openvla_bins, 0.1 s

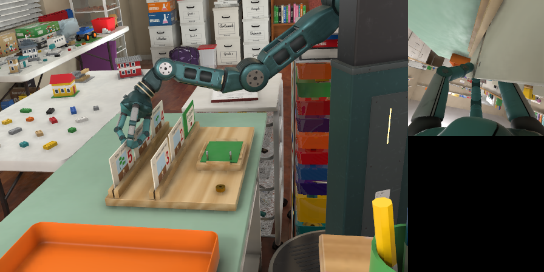R -205 19 1187, -10 91 -40, 93 -6 -37, 4, tips 0 -14 152, 7 4 151, -8 4 153. Base. Camera 1340, -8 -92 -39

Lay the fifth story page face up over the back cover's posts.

128 125 127 122 128 128 0 128 128 128 128 128 128 128 128 128 128 128 128
